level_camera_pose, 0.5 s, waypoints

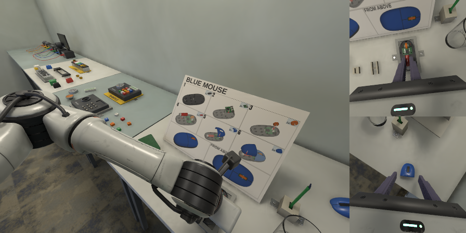R 536 432 194, -33 94 10, 27 0 96, 74. L 101 444 192, 27 91 30, 74 0 -67, 13. Base. Camera 1328, 0 59 81, 100 0 0
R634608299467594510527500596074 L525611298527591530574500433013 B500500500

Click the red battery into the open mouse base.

R634608298 L526612298527592529574500433000
